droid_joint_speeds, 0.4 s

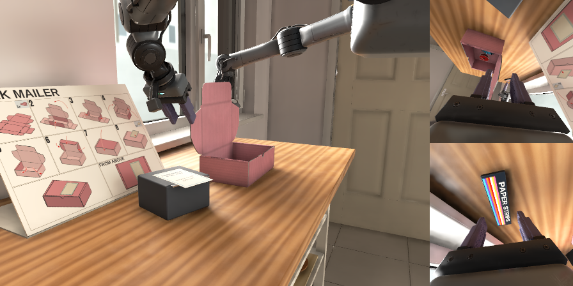R joints 75 19 -89 23 -69 15 23, 663 -279 802, 10 29 -95, -95 32 0, 67. L joints 78 68 -91 107 -51 23 52, 457 227 928, 4 -67 -75, 99 14 -7, 40. Torso joints 473. Base. Camera -38 922 1034, 49 -85 -20, -87 -50 0

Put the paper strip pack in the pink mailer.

[-0.06, -0.25, -0.86, -0.32, 0.44, 0.76, 0.34, 0.32, 0.00, -0.01, 0.00, 0.00, 0.00, 0.00, 0.00, 0.57, 0.000, 0.000, 0.000, 0.000]
